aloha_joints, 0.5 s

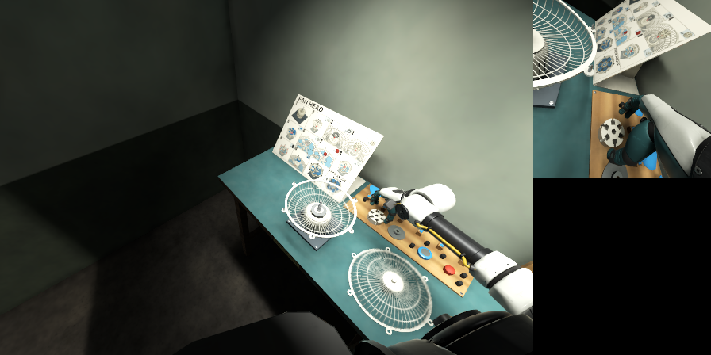R joints -13 59 92 50 -42 13, 404 -541 56, 0 0 -100, 99 -12 0, 68, tips 15 6 124, 24 88 126, 6 88 126, -10 40 66, -21 39 59. Torso joints 430. Base. Head -15 46. Camera 69 -28 708, 67 -18 -72, -26 -97 0
[-0.223, 1.023, 1.614, 0.877, -0.736, 0.225, 0.70, 0.015, 0.006, 0.124, 0.024, 0.088, 0.126, 0.006, 0.088, 0.126, -0.010, 0.040, 0.066, -0.021, 0.039, 0.059, 0.430, 0.000, 0.000, 0.000, -0.262, 0.802]

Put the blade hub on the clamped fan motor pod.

[-0.202, 0.991, 1.584, 0.874, -0.735, 0.183, 0.71, 0.014, 0.005, 0.124, 0.024, 0.088, 0.126, 0.006, 0.088, 0.126, -0.010, 0.040, 0.066, -0.021, 0.039, 0.060, 0.430, 0.000, 0.000, 0.000, -0.261, 0.802]
